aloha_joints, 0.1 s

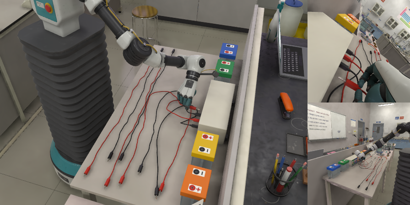R joints -14 54 68 33 -109 150, 83 -670 41, -25 -7 -97, -94 -21 26, 0, tips 17 37 105, 19 54 107, 7 45 63, -10 43 56, -22 42 51. Torso joints 412. Base. Camera -849 -1136 1019, 60 43 -67, 58 -81 0
[-0.244, 0.934, 1.195, 0.581, -1.901, 2.623, 0.00, 0.017, 0.037, 0.105, 0.019, 0.054, 0.107, 0.007, 0.045, 0.063, -0.010, 0.043, 0.056, -0.022, 0.042, 0.051, 0.412, 0.000, 0.000, 0.000]

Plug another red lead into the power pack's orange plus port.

[-0.207, 0.922, 1.148, 0.543, -1.892, 2.588, 0.01, 0.018, 0.040, 0.104, 0.019, 0.051, 0.105, 0.007, 0.045, 0.063, -0.010, 0.044, 0.055, -0.022, 0.042, 0.051, 0.412, 0.000, 0.000, 0.000]
